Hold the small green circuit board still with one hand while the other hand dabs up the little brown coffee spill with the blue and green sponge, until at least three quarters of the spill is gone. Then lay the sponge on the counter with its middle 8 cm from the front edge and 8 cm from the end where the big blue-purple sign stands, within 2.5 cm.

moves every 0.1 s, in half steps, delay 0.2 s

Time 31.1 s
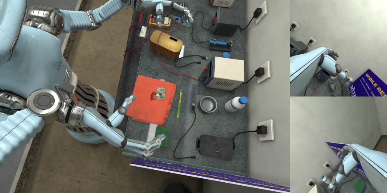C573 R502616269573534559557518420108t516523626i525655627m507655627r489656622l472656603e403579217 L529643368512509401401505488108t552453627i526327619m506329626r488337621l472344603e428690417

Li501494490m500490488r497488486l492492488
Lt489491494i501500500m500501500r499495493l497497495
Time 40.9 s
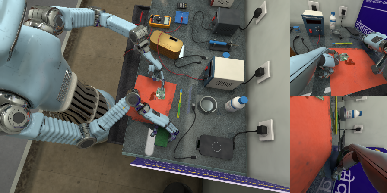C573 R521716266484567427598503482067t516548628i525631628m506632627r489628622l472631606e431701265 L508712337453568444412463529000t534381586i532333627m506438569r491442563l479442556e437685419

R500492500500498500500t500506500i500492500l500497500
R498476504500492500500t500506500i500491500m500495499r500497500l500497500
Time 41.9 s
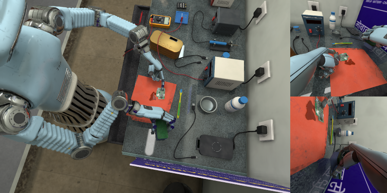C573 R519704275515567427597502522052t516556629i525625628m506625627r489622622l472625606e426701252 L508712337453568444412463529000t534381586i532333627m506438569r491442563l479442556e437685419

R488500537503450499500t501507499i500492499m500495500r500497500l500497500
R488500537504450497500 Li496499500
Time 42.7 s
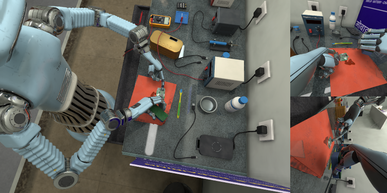C573 R515703293563567460555499584042t516561628i524620628m507620628r489616622l472619606e420690225 L508712337453568444412463529000t534381586i532333627m506438569r491442563l479442556e437685419

R499516549503450499500t501507498i500490498m500493499
R502520553503454499500t501505499i500491499
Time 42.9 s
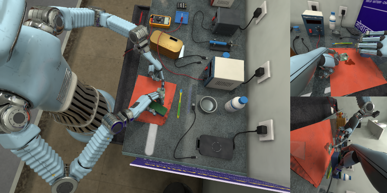C573 R514704299570566473537499593041t516562628i525619628m507619628r489616622l472618606e423683220 L508712337453568444412463529000t534381586i532333627m506438569r491442563l479442556e437685419

R505522552502462501500t500503499i499493499
R507522544502474501500t500502500i499494499m500496499
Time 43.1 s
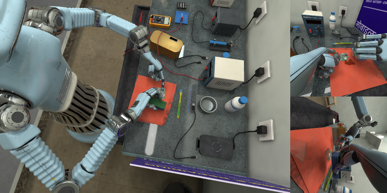C573 R514706306574566487519499598038t516563627i525618628m507618628r489610622l472613606e429676216 L508712337453568444412463529000t534381586i532333627m506438569r491442563l479442556e437685419

R507516530502484501500t500501500
R503508515i500495499
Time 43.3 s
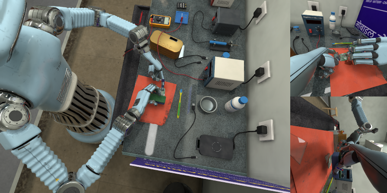C573 R514708312575566498504498600037t516564627i525618628m507617628r489609622l472612606e436668216 L508712337453568444412463529000t534381586i532333627m506438569r491442563l479442556e437685419

hold
Rt501502500
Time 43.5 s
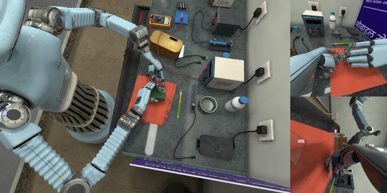C573 R514710316575566503498497600038t516563627i525617628m507617628r489609622l472612606e441665217 L508712337453568444412463529000t534381586i532333627m506438569r491442563l479442556e437685419

hold
hold
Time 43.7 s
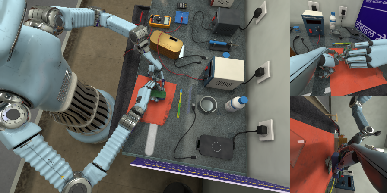C573 R514710316575566504497497600039t516562627i525617628m507617628r489609622l472612606e441665218 L508712337453568444412463529000t534381586i532333627m506438569r491442563l479442556e437685419

Rt500502500i499496500
hold
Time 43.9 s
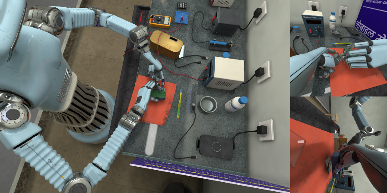C573 R514710316575566504497497600039t516561627i525617628m507617628r489609622l472612606e441664218 L508712337453568444412463529000t534381586i532333627m506438569r491442563l479442556e437685419

hold
hold
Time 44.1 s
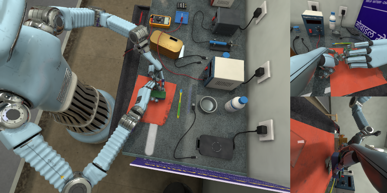C573 R514710316575566504497497600039t517561627i525617628m507617628r489609622l472612606e441664218 L508712337453568444412463529000t534381586i532333627m506438569r491442563l479442556e437685419

Ri500496499 Li496500500
R500502500
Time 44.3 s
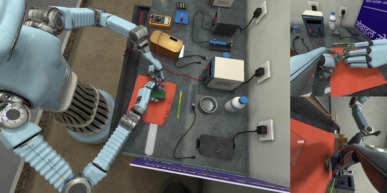C573 R514710316575566504497497600040t516561627i525618628m507617628r489609622l472612606e441664218 L508712337453568444412463529000t534381586i532333627m506438569r491442563l479442556e437685419

R503510499
R503520499503500499500
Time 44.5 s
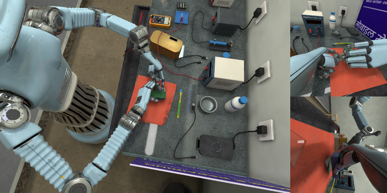C573 R514710316575566504497497600040t516560627i525618628m507617628r489609622l472612606e441664218 L508712337453568444412463529000t534381586i532333627m506438569r491442563l479442556e437685419

R503524499504500497500
R504524497504502497500
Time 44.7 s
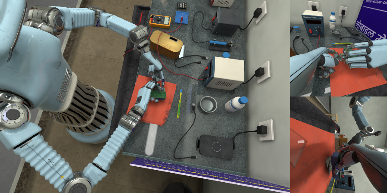C573 R515711316575566504497497600040t516560627i525618628m507617628r489609622l472612606e442665218 L508712337453568444412463529000t534381586i532333627m506438569r491442563l479442556e437685419

hold
R501506498
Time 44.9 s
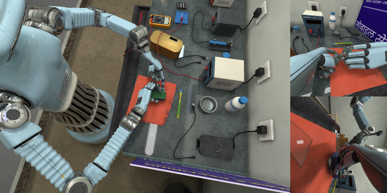C573 R515714316576565505497496600040t516560627i525618628m507617628r489609622l472612606e441665218 L508712337453568444412463529000t534381586i532333627m506438569r491442563l479442556e437685419

Li497500500
hold
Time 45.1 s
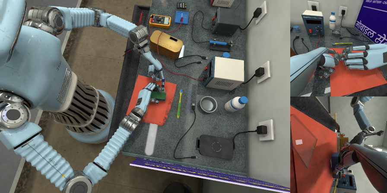C573 R515715316576564505498495600040t516560627i525618628m507617628r489609622l472612606e441666219 L508712337453568444412463529000t534381586i532333627m506438569r491442563l479442556e437685419

hold
hold
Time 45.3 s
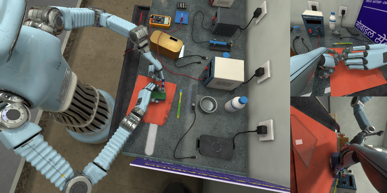C573 R515715316576564505498495600040t516560627i525618628m507617628r489609622l472612606e441666219 L508712337453568444412463529000t534381586i532333627m506438569r491442563l479442556e437685419

hold
R496490498
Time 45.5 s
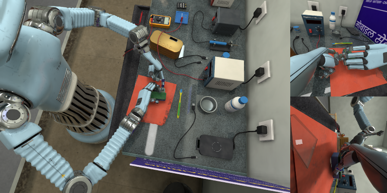C573 R515715316576564505498495600040t516560627i525618628m507617628r489609622l472612606e441666219 L508712337453568444412463529000t534381586i532333627m506438569r491442563l479442556e437685419

R487476500
R469474504
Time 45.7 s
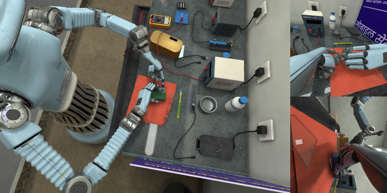C573 R515715316576564505498495600040t516560627i525618628m507617628r489609622l472612606e441666219 L508712337453568444412463529000t534381586i532333627m506438569r491442563l479442556e437685419

R452486507
R452504507
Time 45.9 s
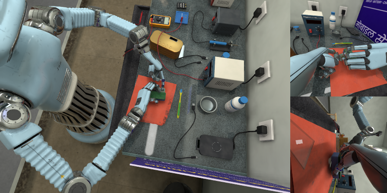C573 R514712316576565505498495600040t516560627i525618628m507617628r489609622l472612606e439667218 L508712337453568444412463529000t534381586i532333627m506438569r491442563l479442556e437685419

R463520506
R480530503
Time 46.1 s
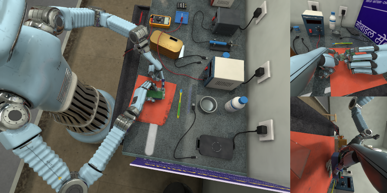C573 R509711317576565505498495600040t516560627i525618628m507617628r489609622l472612606e435670217 L508712337453568444412463529000t534381586i532333627m506438569r491442563l479442556e437685419

R490530502
R496520500 Li496500500
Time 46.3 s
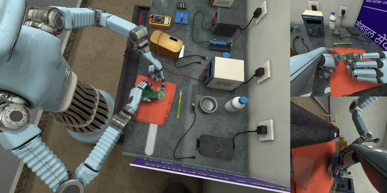C573 R504713317576565505498495600040t516560627i525618628m507617628r489609622l472612606e431674217 L508712337453568444412463529000t534381586i532333627m506438569r491442563l479442556e437685419

hold
R498512499498500504500
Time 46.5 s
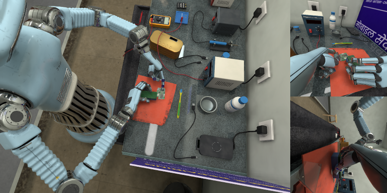C573 R503715318577564505498495600040t516560627i525617628m507617628r489609622l472612606e430675217 L508712337453568444412463529000t534381586i532333627m506438569r491442563l479442556e437685419

hold
hold
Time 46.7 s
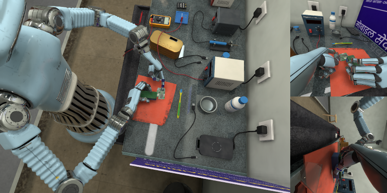C573 R503716318577564505498494600040t515560627i525617628m507617628r489609622l472612606e430675217 L508712337453568444412463529000t534381586i532333627m506438569r491442563l479442556e437685419

hold
hold
